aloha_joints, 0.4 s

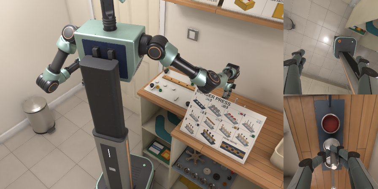R joints -2 57 68 59 -75 1, 380 -638 104, 2 -3 -100, 94 -33 3, 0, tips 0 -9 146, 12 5 146, -12 10 147. L joints -39 26 138 20 -96 109, 215 282 127, 0 0 -100, 0 -100 0, 126, tips 0 75 145, 12 -74 147, -12 -74 147. Torso joints 931. Base. Camera -922 -514 1203, 70 26 -66, 32 -95 -3
[-0.685, 0.445, 2.414, 0.342, -1.669, 1.899, 1.00, 0.000, 0.075, 0.145, 0.012, -0.074, 0.147, -0.012, -0.074, 0.147, -0.028, 1.000, 1.185, 1.024, -1.309, 0.010, 0.00, 0.000, -0.009, 0.146, 0.012, 0.005, 0.146, -0.012, 0.010, 0.147, 0.931, 0.000, 0.000, 0.000]

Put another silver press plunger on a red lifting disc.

[-0.686, 0.446, 2.414, 0.342, -1.668, 1.900, 1.00, 0.000, 0.075, 0.145, 0.012, -0.074, 0.147, -0.012, -0.074, 0.147, -0.014, 0.978, 1.163, 1.001, -1.302, -0.004, 0.00, 0.000, -0.004, 0.144, 0.012, 0.003, 0.145, -0.012, 0.005, 0.145, 0.931, 0.000, 0.000, 0.000]
